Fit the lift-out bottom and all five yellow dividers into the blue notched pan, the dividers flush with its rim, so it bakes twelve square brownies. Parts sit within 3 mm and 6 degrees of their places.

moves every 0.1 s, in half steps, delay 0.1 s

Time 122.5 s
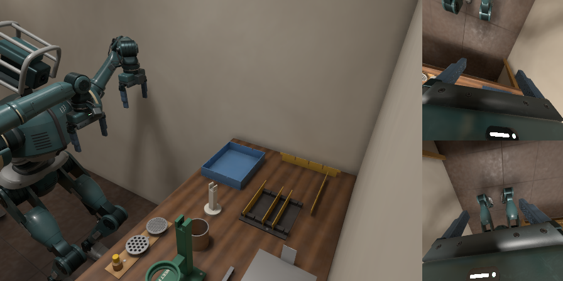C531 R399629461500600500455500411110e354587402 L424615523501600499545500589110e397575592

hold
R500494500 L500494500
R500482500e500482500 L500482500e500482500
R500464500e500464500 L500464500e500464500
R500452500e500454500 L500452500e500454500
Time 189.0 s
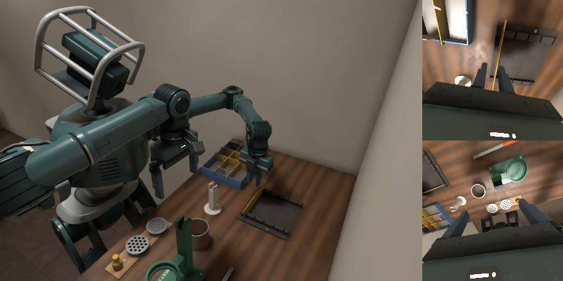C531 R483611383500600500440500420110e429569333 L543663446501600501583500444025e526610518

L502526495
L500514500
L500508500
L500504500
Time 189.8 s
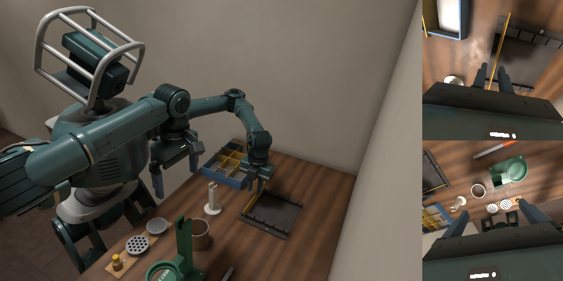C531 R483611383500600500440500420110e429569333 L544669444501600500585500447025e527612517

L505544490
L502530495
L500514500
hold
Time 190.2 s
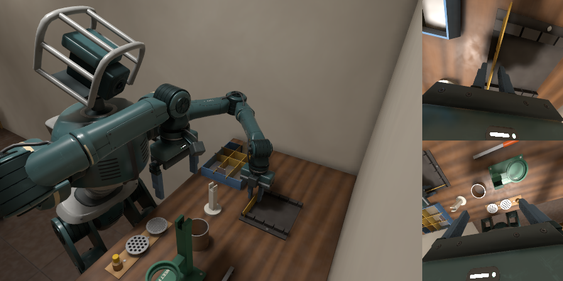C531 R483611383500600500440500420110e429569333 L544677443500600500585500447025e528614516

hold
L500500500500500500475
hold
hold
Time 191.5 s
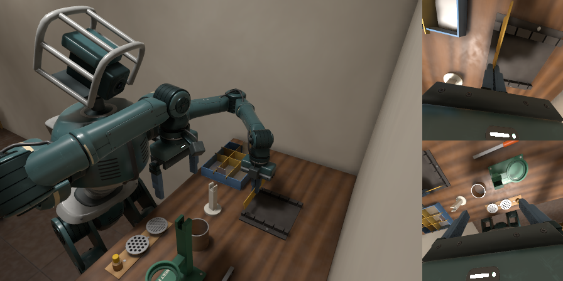C531 R483611383500600500440500420110e429569333 L544662443500600499584499446002e527610517

L486456526499528503500
L483480534499534503500
L482492537498536501500
L480498537499538503500
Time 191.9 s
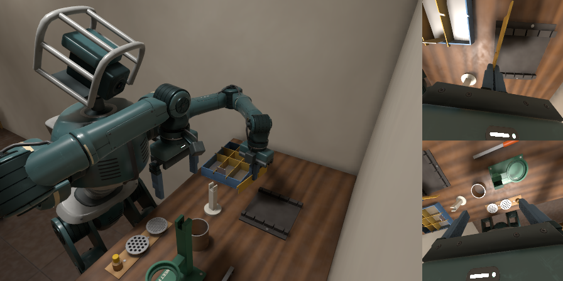C531 R483611383500600500440500420110e429569333 L541656450499600498570500429002e523609523

L480498537499538503500
L482498537499538503500
L482498539499536503500
L482498539499536503500
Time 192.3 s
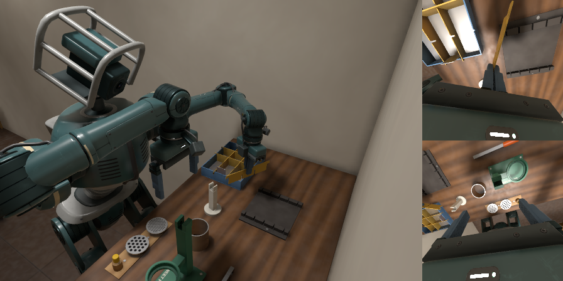C531 R483611383500600500440500420110e429569333 L537656458497600498548500412002e517609530

L480498537499538503500
L480496537499538503500
L480496537499538503500
L482498537499536503500
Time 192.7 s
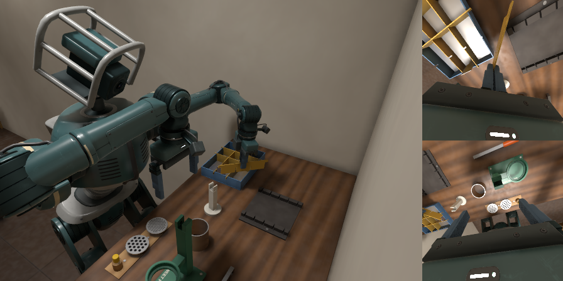C531 R483611383500600500440500420110e429569333 L533655466495600498522500402002e511609537

L482498537500536504500
L482498539500538504500
L481498539501538502500
L481498539501538502500e465504526
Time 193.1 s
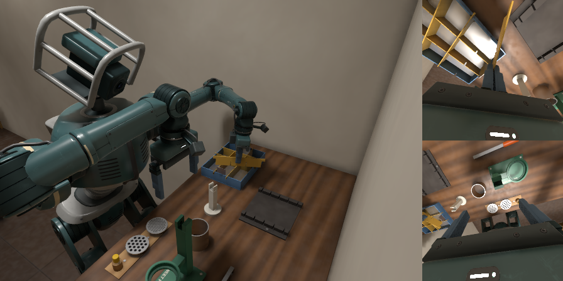C531 R483611383500600500440500420110e429569333 L529655474493600500495500400002e504609543

Re503502501 L480498537501538502500e465508522
L482498537500538504500
L482496539501536502500
L482498539501536502500
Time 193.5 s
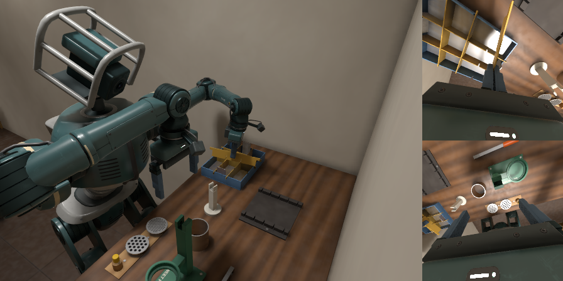C531 R483611383500600500440500420110e429569333 L525654482491600502468500405002e496610547

L482502537501536502500
L486524531501530502500
L489544521501520502500
L493542511501510502500
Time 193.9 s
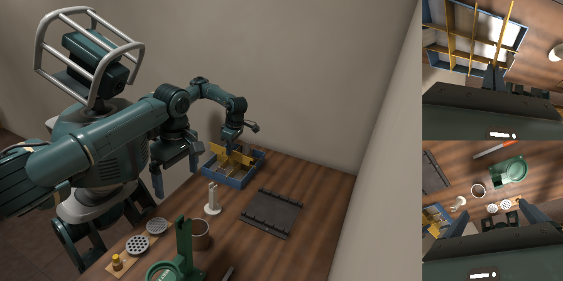C531 R483611383500600500440500420110e429569333 L522659488491599505449500414002e489610550

L497528503500504500500
L500514500
L502508499
hold
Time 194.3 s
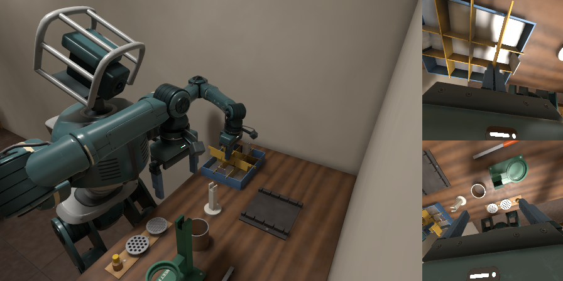C531 R483611383500600500440500420110e429569333 L521663489491599505447500415002e488609551

hold
hold
L498506501
L498514501e499506503
L498526501
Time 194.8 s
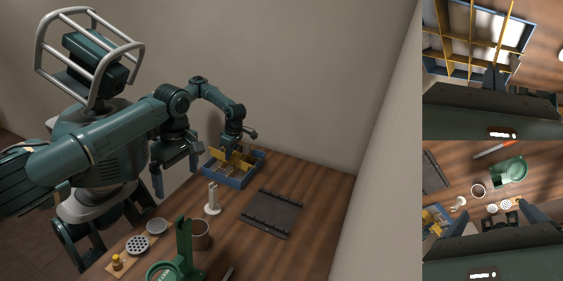C531 R483611383500600500440500420110e429569333 L521664489491599505448500415002e488609551

L500532500
L500526500
L502516499
L504508499
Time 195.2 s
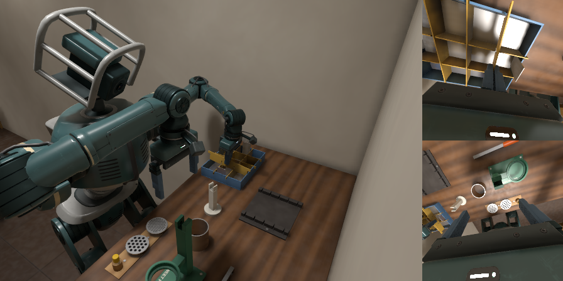C531 R483611383500600500440500420110e429569333 L521670489491599505448500415002e489609551

L503504497499500498500
L501508497496500491500
L498514501493500486500
L498522501491500486500
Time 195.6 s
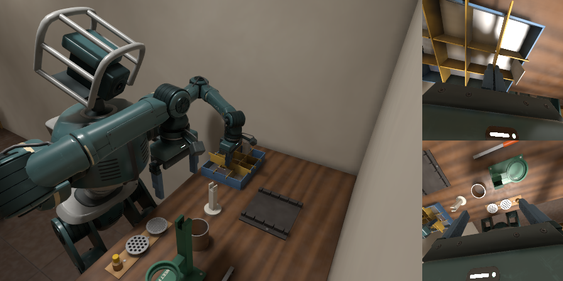C531 R483611383500600500440500420110e429569333 L522672488495600504448501415002e486609552

L496528501493500492500
L498530501
L499526503
hold
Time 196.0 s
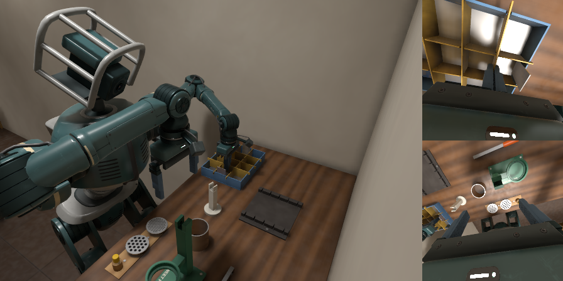C531 R483611383500600500440500420110e429569333 L521677489500600500448500415002e484608552

L498508501
hold
hold
L498508501500500500523
hold
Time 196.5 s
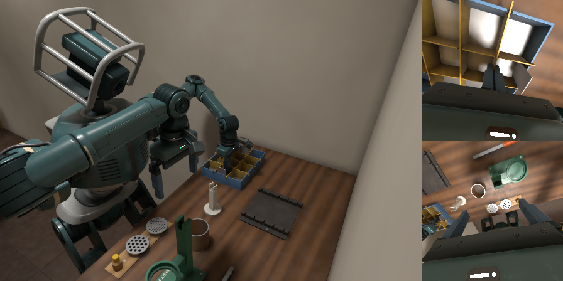C531 R483611383500600500440500420110e429569333 L521678489501600500448500415002e484608552

hold
hold
hold
hold
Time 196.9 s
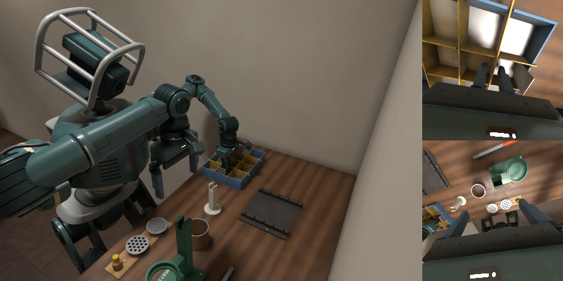C531 R483611383500600500440500420110e429569333 L521679489500600500448500415025e484608552

L503478501e493510505
L503444501
L504420500500500500509
L510418503
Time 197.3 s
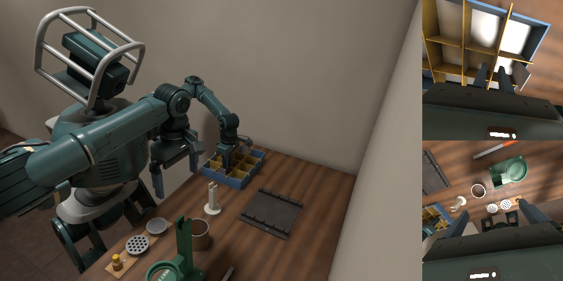C531 R483610383500600500440500420110e429569333 L521671489501600500448500415025e482610553

L515422507500500500521
L521426509
L524430512501500502524e519508493
L526432512e525506493
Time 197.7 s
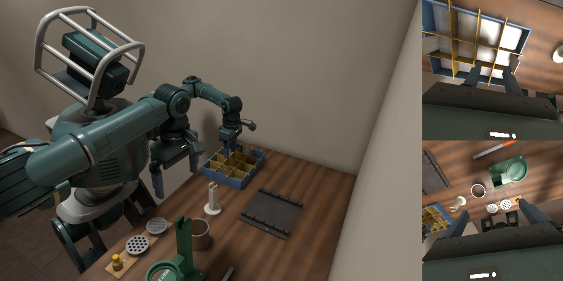C531 R483611383500600500440500420110e429569333 L524655491501600500448500415054e483611553

L521446509e518504496
L510474505
L503494501
hold
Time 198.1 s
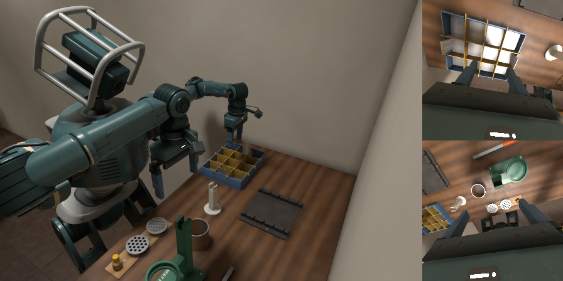C531 R483610383500600500440500420110e429569333 L528646492500600500448500415066e486611552

hold
hold
hold
hold
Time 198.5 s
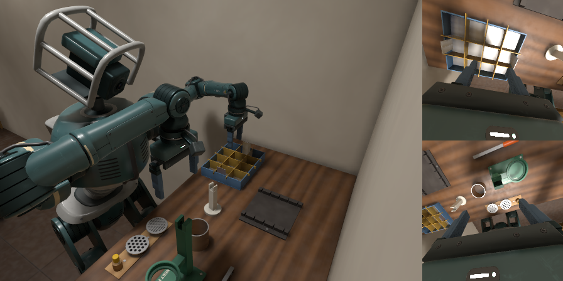C531 R483611383500600500440500420110e429569333 L528646492500600500448500415066e486611552

hold
hold
hold
hold
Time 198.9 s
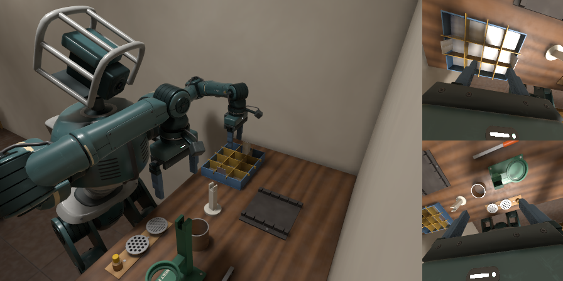C531 R483611383500600500440500420110e429569333 L528646492500600500448500415066e486611552

done
